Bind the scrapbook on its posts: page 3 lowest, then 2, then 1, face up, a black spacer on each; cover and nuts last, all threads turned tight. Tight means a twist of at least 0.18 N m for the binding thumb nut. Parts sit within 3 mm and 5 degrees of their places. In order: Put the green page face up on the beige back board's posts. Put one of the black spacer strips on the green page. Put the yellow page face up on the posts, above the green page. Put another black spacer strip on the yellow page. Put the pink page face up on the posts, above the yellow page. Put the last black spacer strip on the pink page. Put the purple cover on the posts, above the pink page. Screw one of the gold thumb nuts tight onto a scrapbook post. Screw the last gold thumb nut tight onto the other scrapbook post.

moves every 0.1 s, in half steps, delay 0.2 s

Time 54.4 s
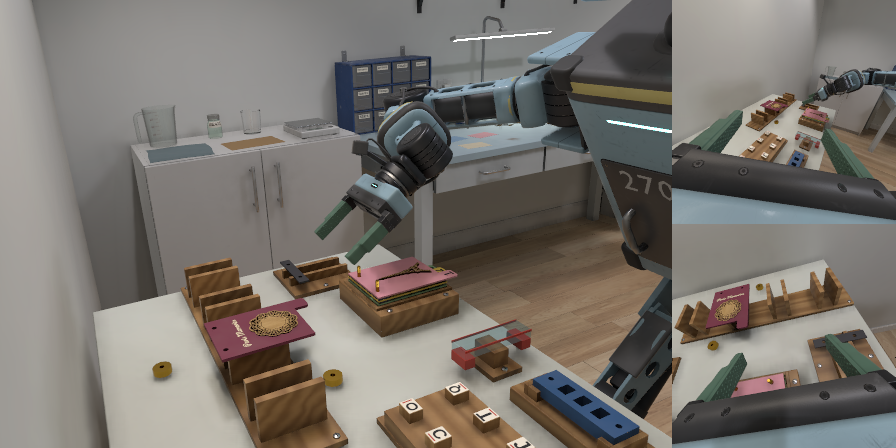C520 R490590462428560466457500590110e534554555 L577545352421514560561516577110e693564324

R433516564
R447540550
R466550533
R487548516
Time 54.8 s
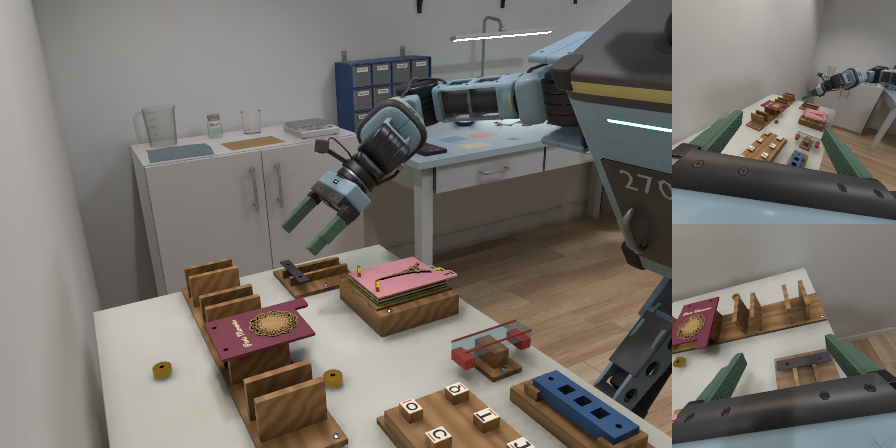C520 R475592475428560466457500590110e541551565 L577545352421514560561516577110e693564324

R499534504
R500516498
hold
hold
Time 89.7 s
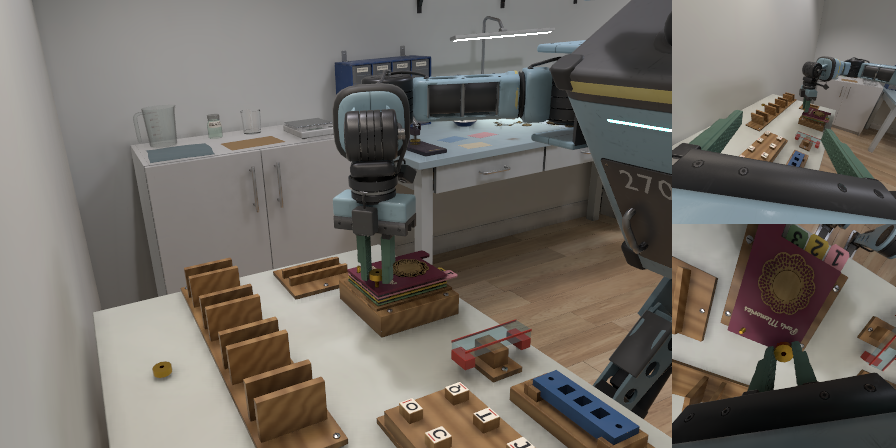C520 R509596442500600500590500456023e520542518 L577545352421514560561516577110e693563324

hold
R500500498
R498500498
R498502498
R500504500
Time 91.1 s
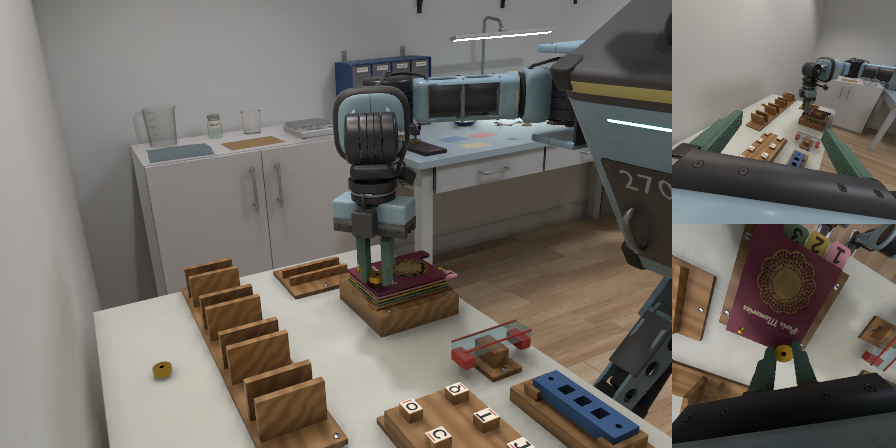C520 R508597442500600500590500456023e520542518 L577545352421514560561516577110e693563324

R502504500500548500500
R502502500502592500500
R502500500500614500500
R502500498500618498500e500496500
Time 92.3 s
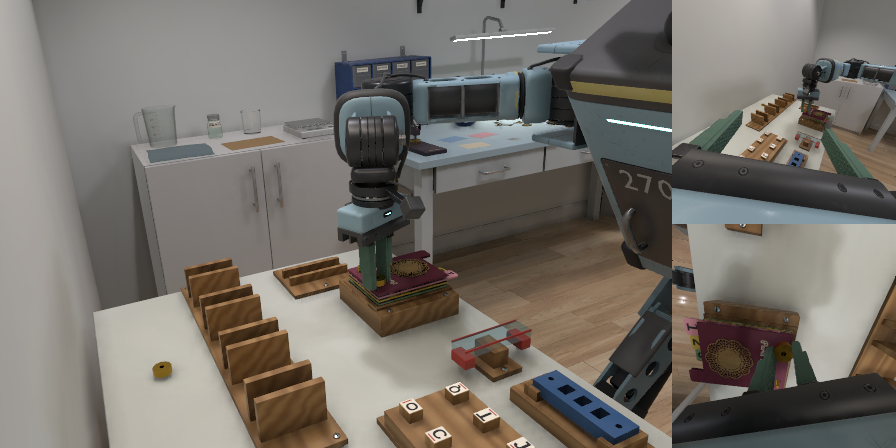C520 R508598443500600501424500434023e520543518 L577545352421514560561516577110e693563324

R501500494498618500500e500498500
R499500494498618500500
R499500494498618500500
R501500494500618500500
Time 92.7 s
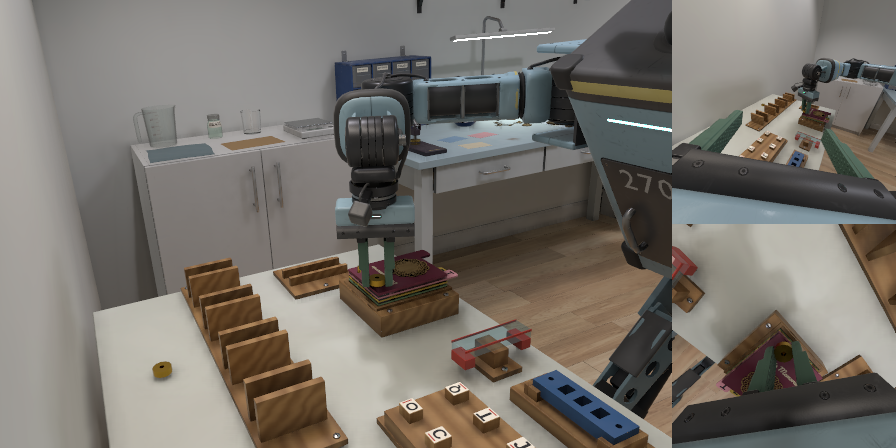C520 R509598443500600501401500515023e520543518 L577545352421514560561516577110e693563324

R501500496500618500500e500498500
R499500496498618500500
R499500496500618500500
R499500496500618500500
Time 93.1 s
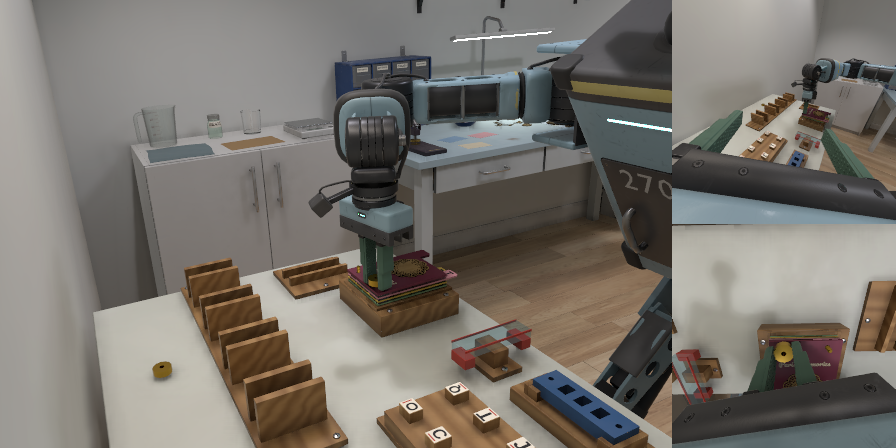C520 R509598442500600500448500585023e520543518 L577545352421514560561516577110e693563324

R498500498500618500500e500496502
R498500498500618500500
R498500498500620500500
R498500498500620500500
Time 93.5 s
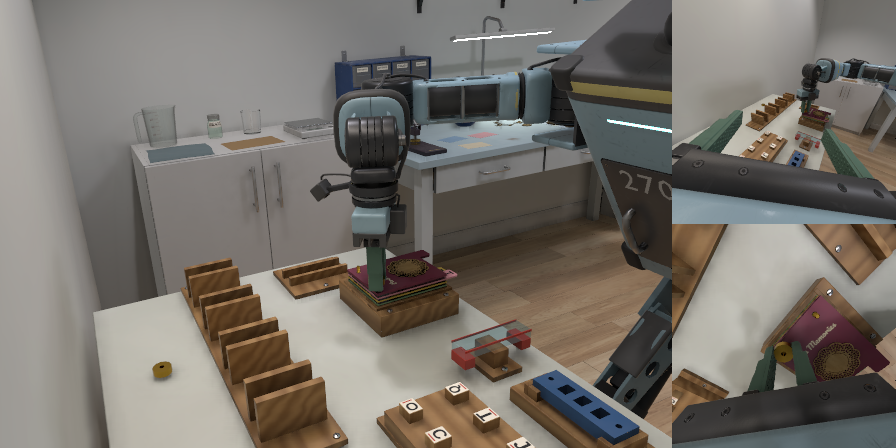C520 R509598442500600500531500595023e520543518 L577545352421514560561516577110e693564324

R500500500500618500500
R500500500500610500500e500496500
R500500500500570500500
R500500500500526498500
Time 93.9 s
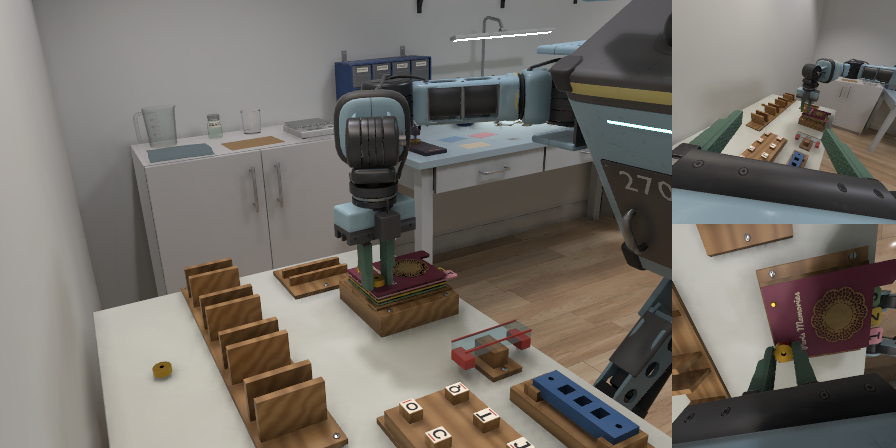C520 R509598442500600500593500537023e520544518 L577545352421514560561516577110e693564324

hold
hold
R500500500500454500519
R500500500500406500500
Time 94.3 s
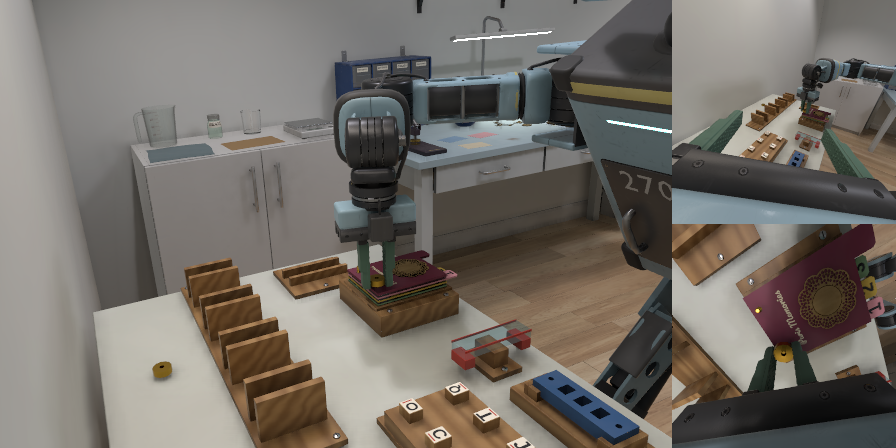C520 R509598442500600500599500517023e520543518 L577545352421514560561516577110e693564324

R500500500500386500500
R500500500500386500500
R500500500500386500500e500496500
R500500500500386500500
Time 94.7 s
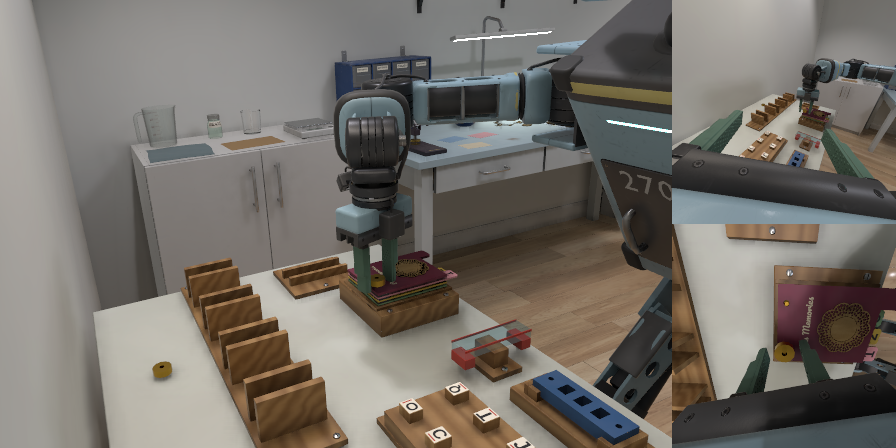C520 R509598442500600500568500573042e520543518 L577545352421514560561516577110e693564324

R500500500500386500500
R500502500500384500500
R500500500498384500500
R500500500498386498500e500494500
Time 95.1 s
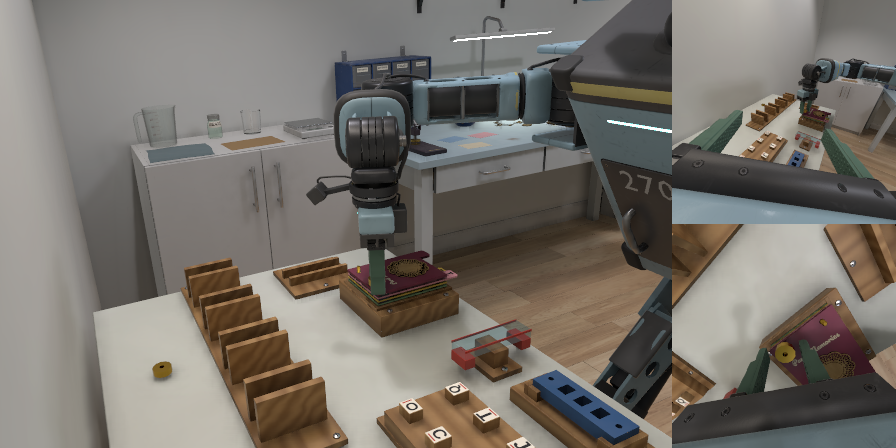C520 R509598442500600500491500600042e520543518 L577545352421514560561516577110e693564324

R500500500500386500500
R500500500500386500500
R502500500500386500500
R500500500498384500500
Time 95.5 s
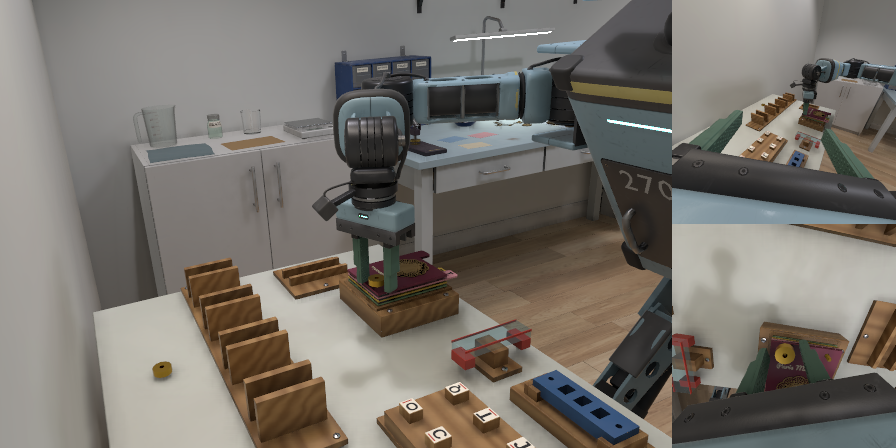C520 R509598442500600500419500559042e520543518 L577545352421514560561516577110e693563324

R500500500498384500500
R500500500500386500500e500494500
R500500500500386500500
R500500500500386500500
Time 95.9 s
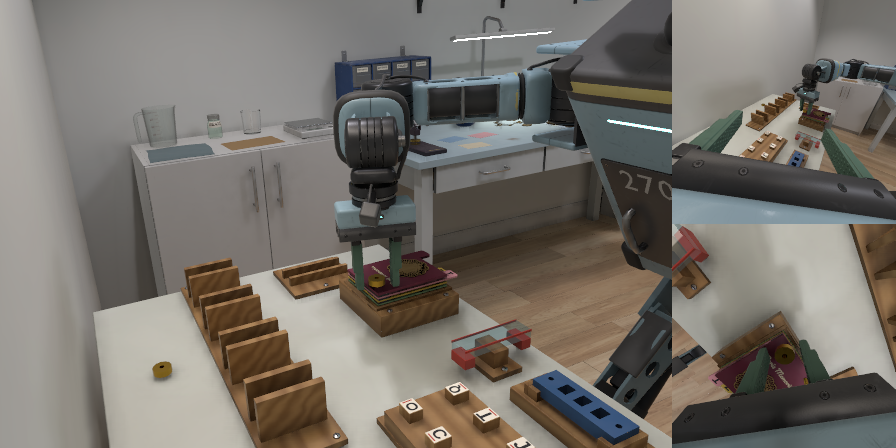C520 R509598442500600500402500478042e520544518 L577545352421514560561516577110e693564324

R500500500500386500500
R500500500500384500500
R500500500500384500500
R500500500500386500500e500494500
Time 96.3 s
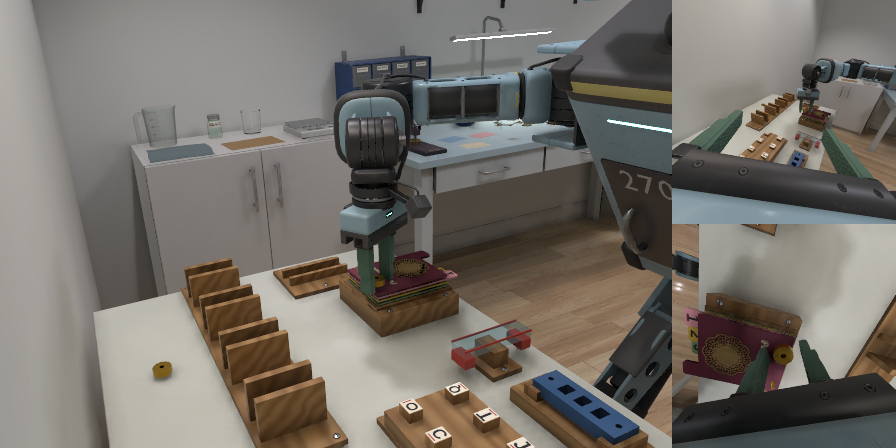C520 R509598442500600500451500413042e520543518 L577545352421514560561516577110e693564324

R500500500498386500500
R500500500498386500500
R500500500500386500500
R500500500500394500460
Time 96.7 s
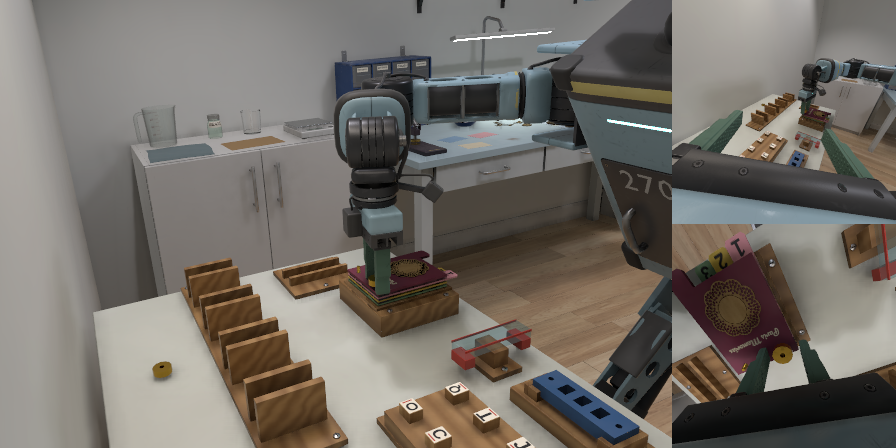C520 R509598442500600500533500406042e520543518 L577545352421514560561516577110e693563324

R500500500500432500460
R498500502500474500466
R500500498
R500500498500508500500
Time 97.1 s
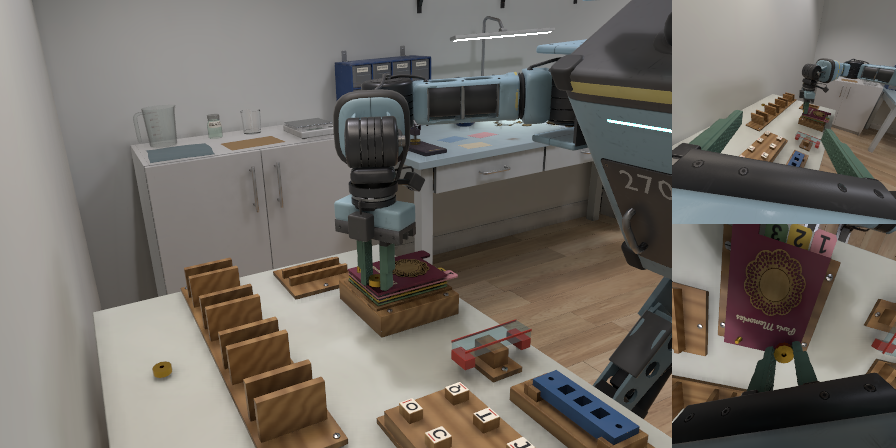C520 R508598442500600500581500442023e520543518 L577545352421514560561516577110e693563324

R500500498500548500500e500492500
R500500498502590500500
R500500498502610500500
R500500498500614500500
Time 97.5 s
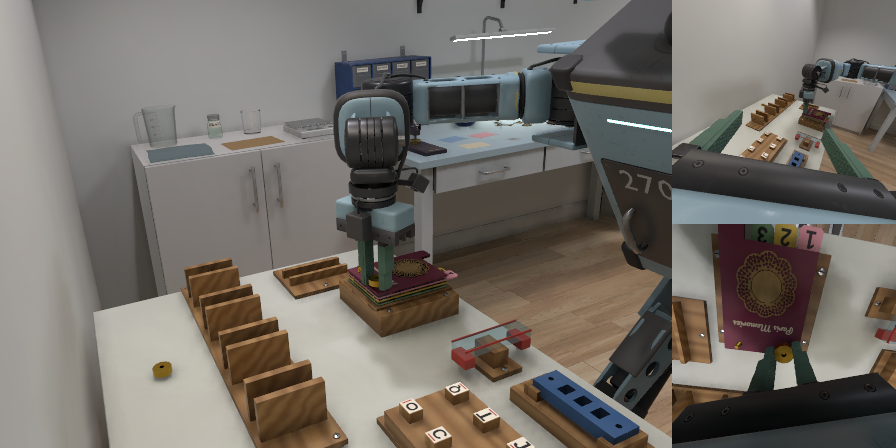C520 R508598442500600500566500425023e520543518 L577545352421514560561516577110e693563324

R500500498498616500500
R502500498500616500500e500498500
R502500498500616500500
R502500498500614498500
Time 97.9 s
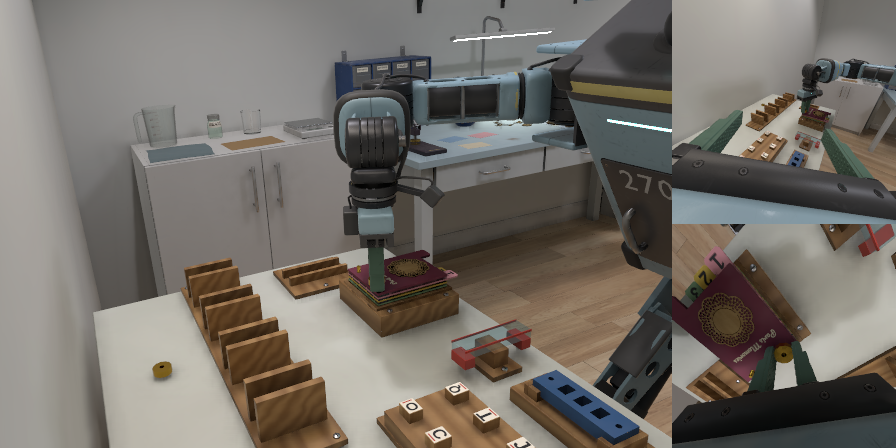C520 R508598442500600500488500401023e520543518 L577545352421514560561516577110e693563324

R502500498498614498500
R502500498500616500500e500498500
R503500496500616500500
R501500496500614498500
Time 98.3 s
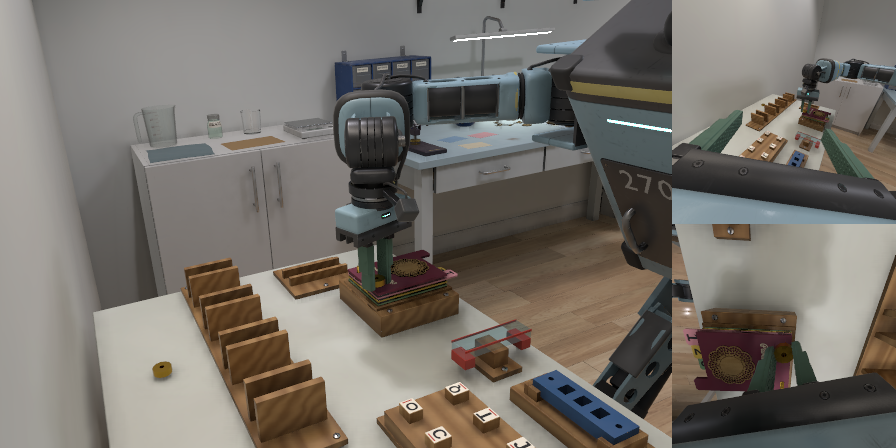C520 R508599442500600500418500443023e520543518 L577545352421514560561516577110e693563324

R501500496498614498500
R501500496498616500500e500498500
R501500496500614500500
R501500496500614500500
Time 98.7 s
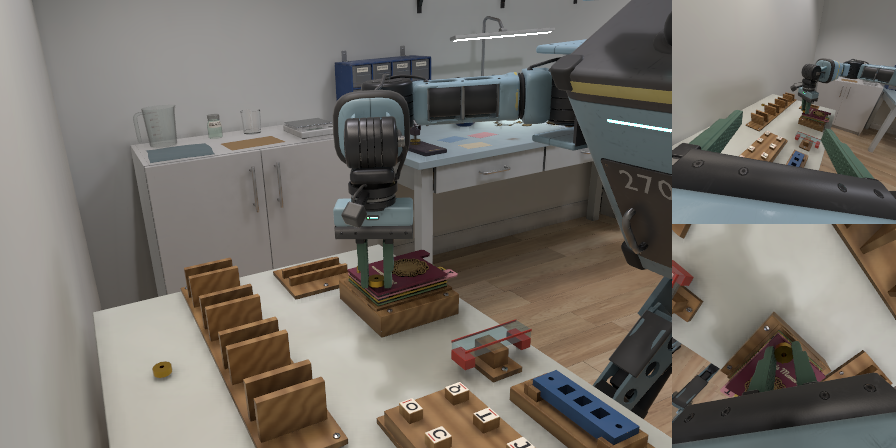C520 R508599442500600500403500523023e520543518 L577545352421514560561516577110e693563324

R501500496498616500500
R501500496498616500500e500498502
R500500498498616500500
R500500498498614500500
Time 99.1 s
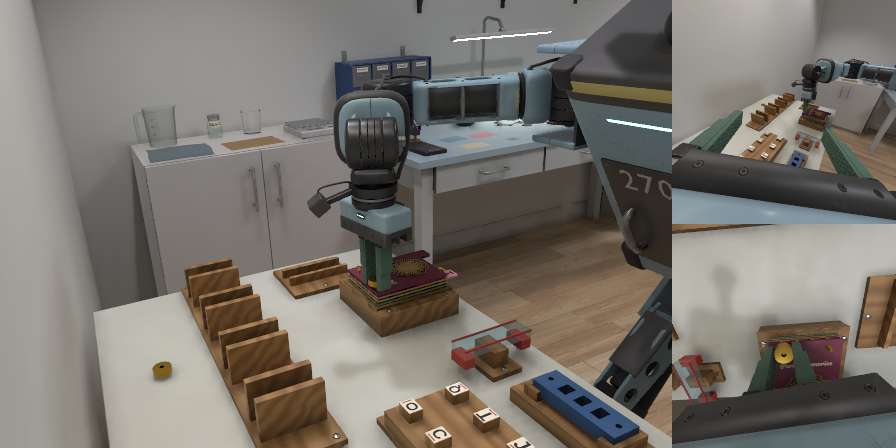C520 R508599442500600501453499588023e520543518 L577545352421514560561516577110e693563324

R500500498500614500500
R500500498500616500500
R500500498500616500500e500498498
R500500498500614500500
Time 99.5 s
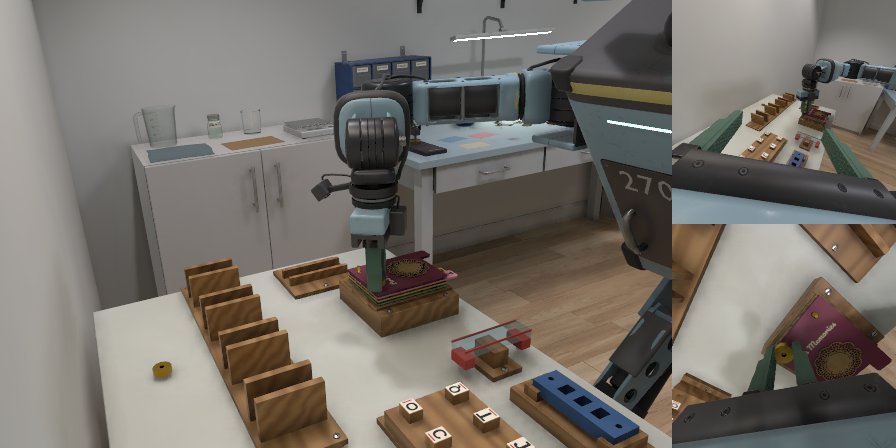C520 R508599442500600501535500594023e520543518 L577545352421514560561516577110e693564324

R500500498500614500500
R500500498500606500500
R500500498500568500500
R500500498500526500500
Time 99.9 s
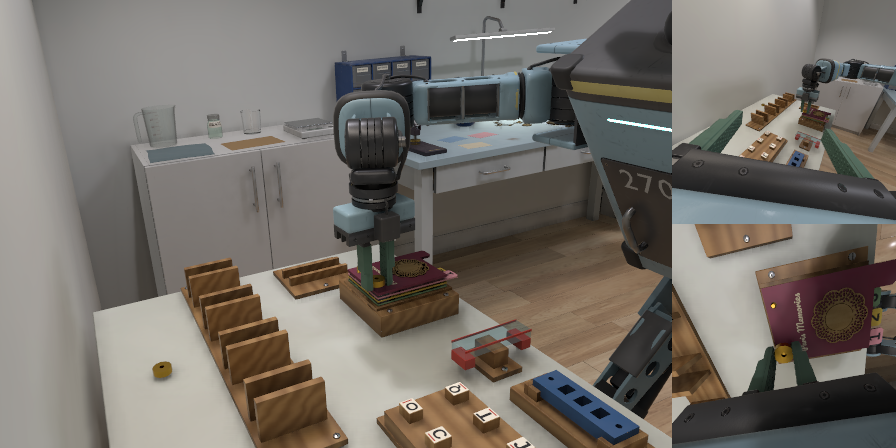C520 R508599442500600500593500537023e520544518 L577545352421514560561516577110e693563324

hold
hold
R500500498498452500519e500492502
R500500498498406500500
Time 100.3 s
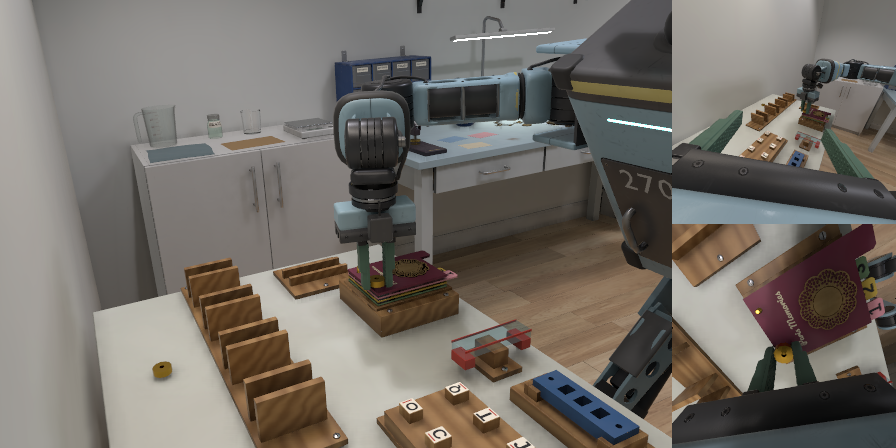C520 R508599442500600500599500517023e520544518 L577545352421514560561516577110e693563324

R500500498500386500500
R500500498500384500500
R500500498498382500500
R500500500498382500500
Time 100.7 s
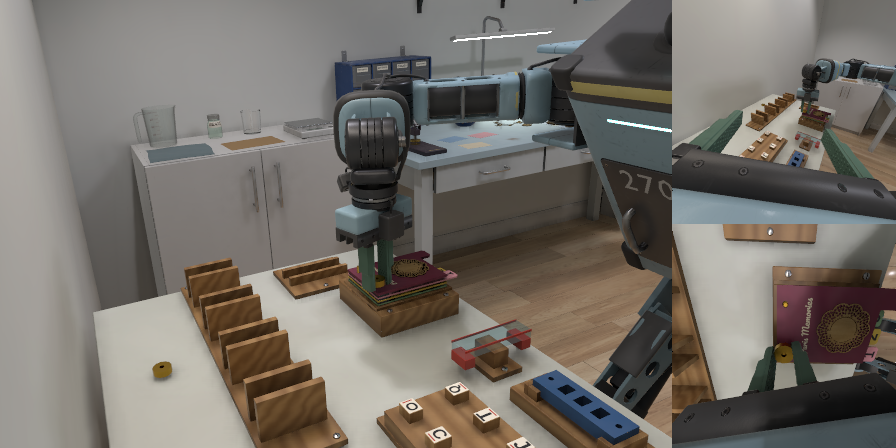C520 R508599442500600501569500572023e520543518 L577545352421514560561516577110e693563324

R500500502500384500500e500496500
R500500500500386500500
R500500498498386500500
R500502500498386500500
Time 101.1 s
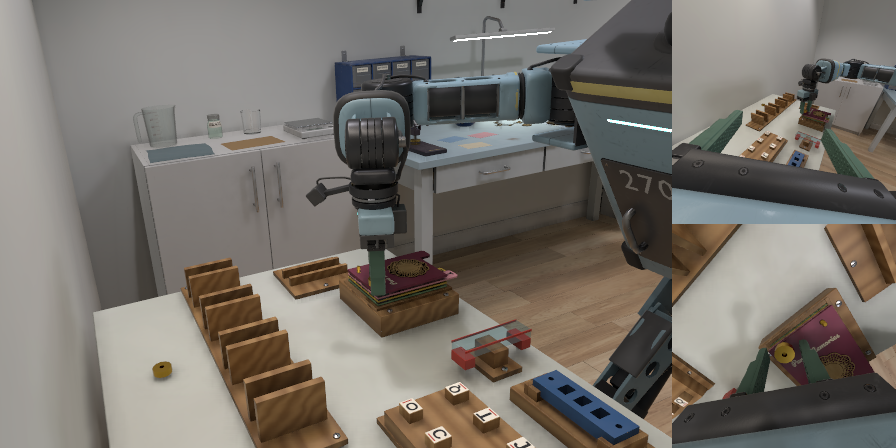C520 R509599442500600500490500600042e520543518 L577545352421514560561516577110e693563324

R500500502500384500500e500496500
R500500500500384500500
R500498500500386500500
R500500500500386500500
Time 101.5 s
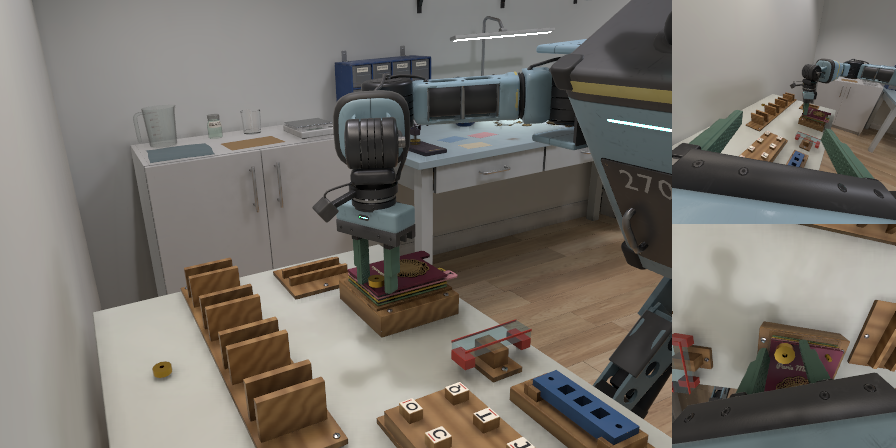C520 R509599442500600500419500559042e520543518 L577545352421514560561516577110e693563324

R500500500498386500500
R500500500498386500500e500496502
R500500500500384500500
R500500500500384500500
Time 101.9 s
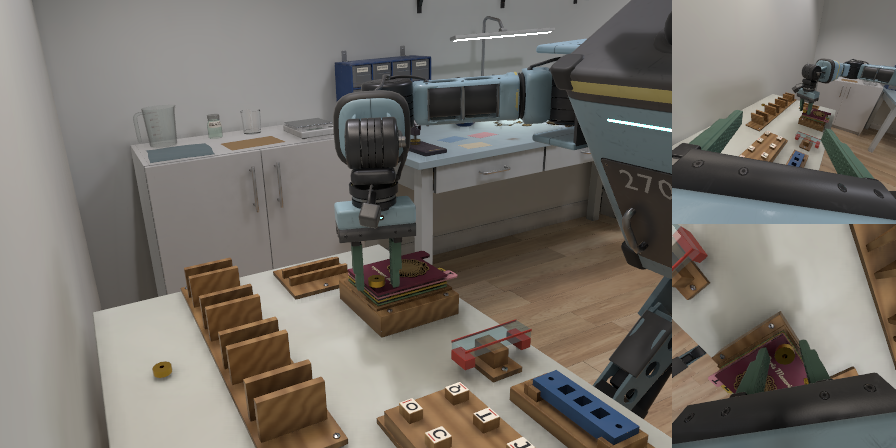C520 R509599442500600500402500479042e520544518 L577545352421514560561516577110e693563324

R500500500500386500500
R500500502500386500500
R500500500500386500500e500494500
R500500500500384500500
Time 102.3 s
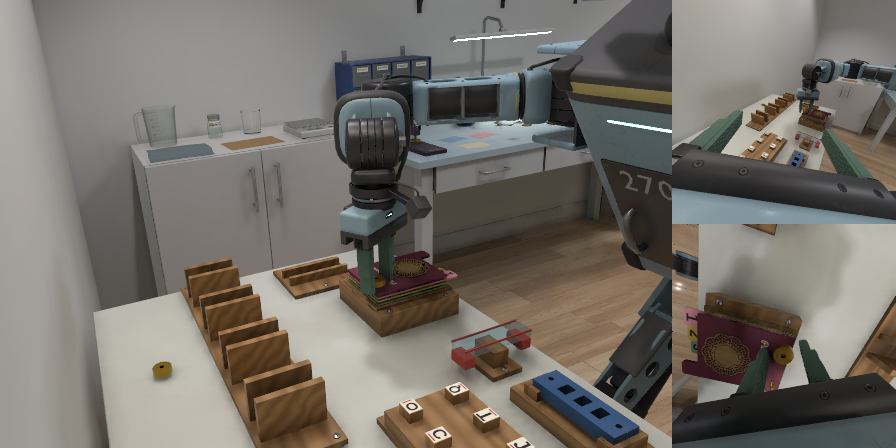C520 R509599442500600500451500413042e520543518 L577545352421514560561516577110e693564324

R500500500500384500500
R500500500498386498500
R500500500500386498500
R500500500500394500460
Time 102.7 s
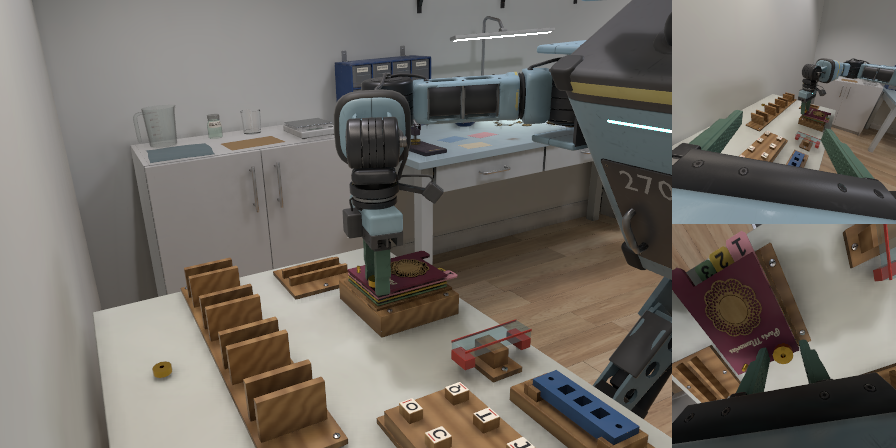C520 R509599442500600500533500406042e520543518 L577545352421514560561516577110e693564324

R500500498500432500460e500494500
R500500500500474500466
hold
R502500498500508500500
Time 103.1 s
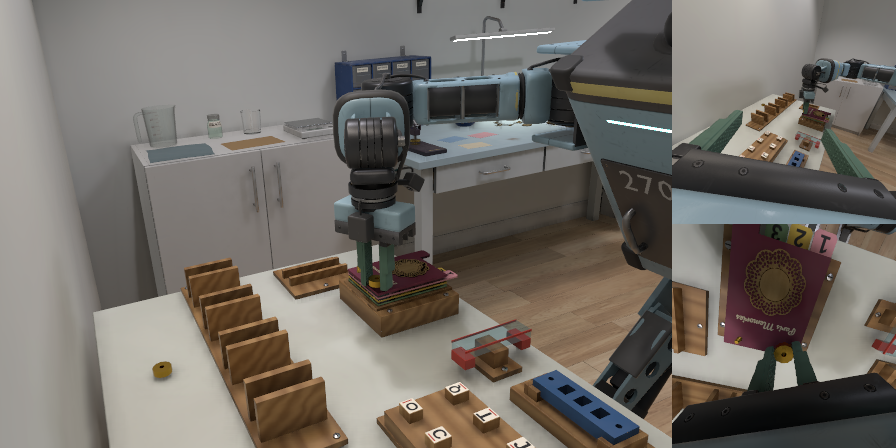C520 R508599442500600500582500442023e520543518 L577545352421514560561516577110e693564324

R502500498500548500500
R502500498500590500500
R502502498500612500500
R502502498500618500500
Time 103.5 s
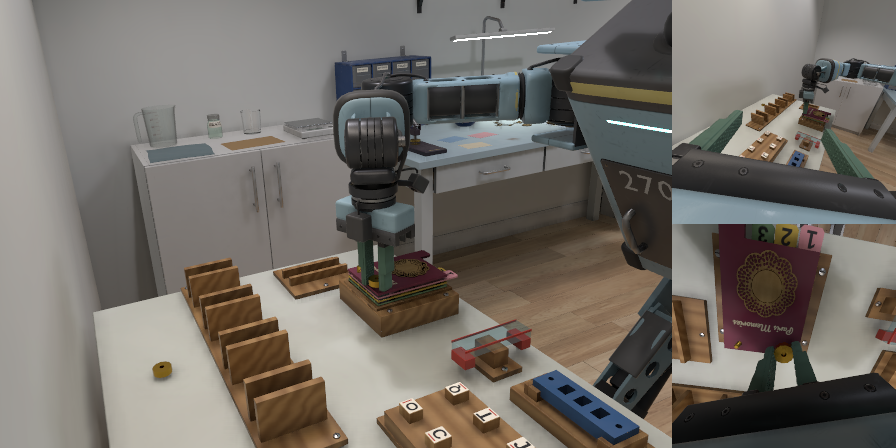C520 R508599442500600500567500426023e520543518 L577545352421514560561516577110e693564324

R502502498500618500500e500496500
R502502498500616500500
R502502498500616498500
R502502498500616498500
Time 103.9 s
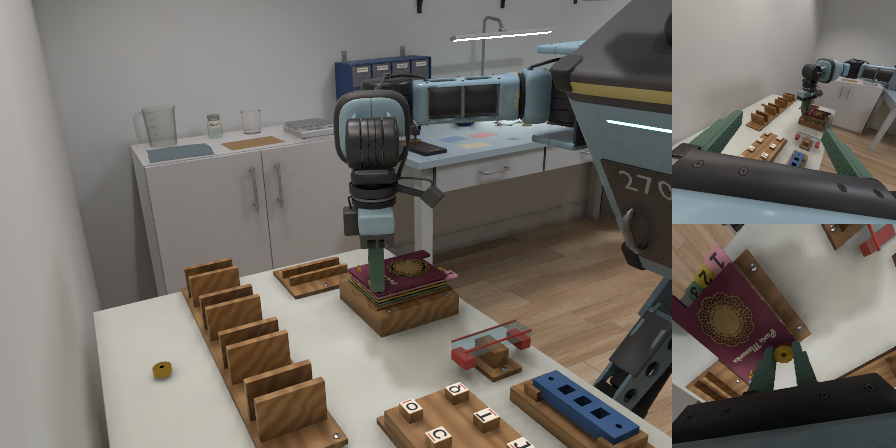C520 R508599442499600500489500401023e520543518 L577545352421514560561516577110e693564324

R502502498500618500500
R502502498500618500500e500498500
R500502498500616500500
R500502498500618498500
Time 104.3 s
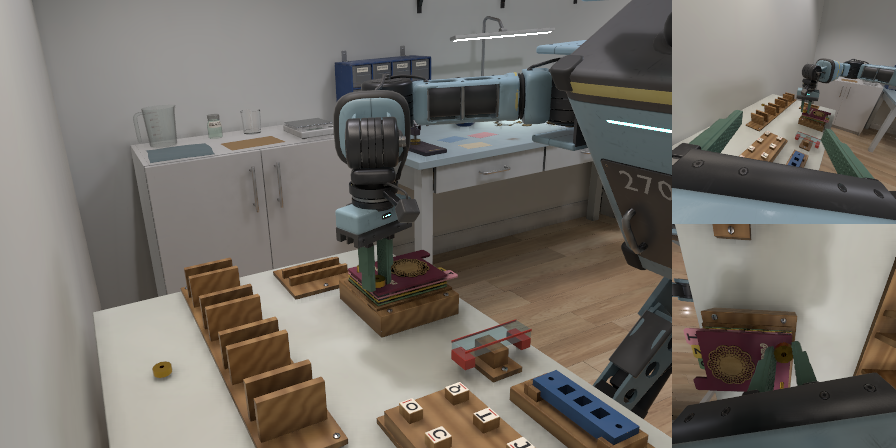C520 R508599442499600500419500442023e520543518 L577545352421514560561516577110e693564324

R501502496500618498500
R501502496500618500500e500498500
R501502496500616500500
R500502498500616500500
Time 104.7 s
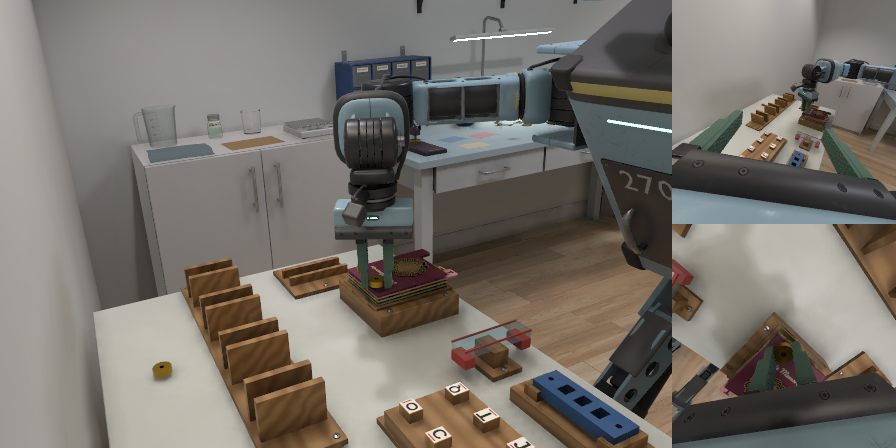C520 R508599442500600500403500522023e520544518 L577545352421514560561516577110e693564324

R500502498500618500500
R501502496500618500500
R501502496500616500500e500496500
R500502498500616500500
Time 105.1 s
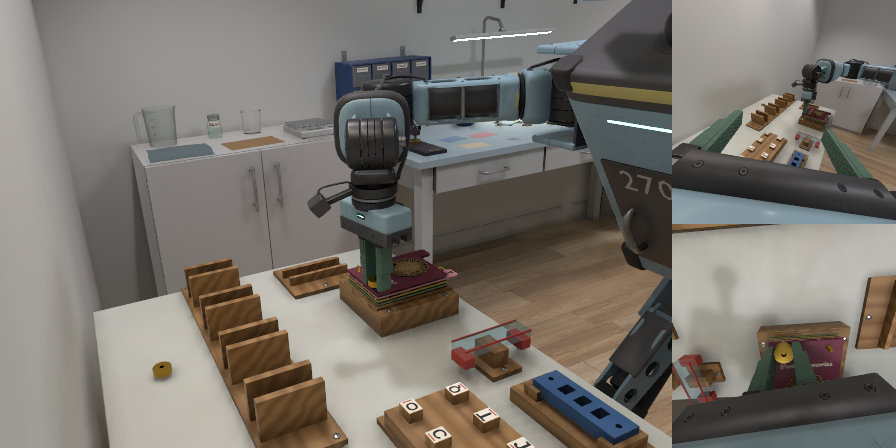C520 R508599442500600500452500588023e520544518 L577545352421514560561516577110e693564324

R500502498498618500500
R500502498498618500500
R500502498498616500500
R500502498500616500500e500500498
